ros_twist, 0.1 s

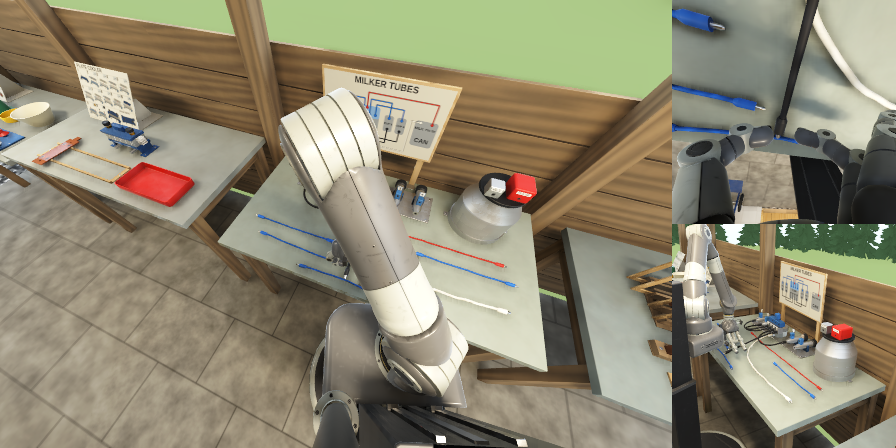R 367 123 47, -6 -6 -100, -15 -99 7, 25, tips 0 -25 158, 30 122 159, 0 23 160, -30 123 158. Base. Head 2 56. Camera 11 159 863, 56 2 -83, 3 -100 0

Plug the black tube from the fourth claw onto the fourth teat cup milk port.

twist: {linear: {x: -0.008, y: 0.000, z: -0.023}, angular: {x: -0.09, y: -0.18, z: -0.18}}
gripper: {position: 0.025}
thumb: {thumb_x: 0.000, thumb_y: 0.000, thumb_z: 0.000}
index: {index_x: 0.000, index_y: 0.000, index_z: 0.000}
middle: {middle_x: 0.000, middle_y: 0.000, middle_z: 0.000}
ring: {ring_x: 0.000, ring_y: 0.000, ring_z: 0.000}
cmd_vel: {linear: {x: 0.000, y: 0.000}, angular: {z: 0.00}}
head: {pan: 0.00, tilt: 0.00}
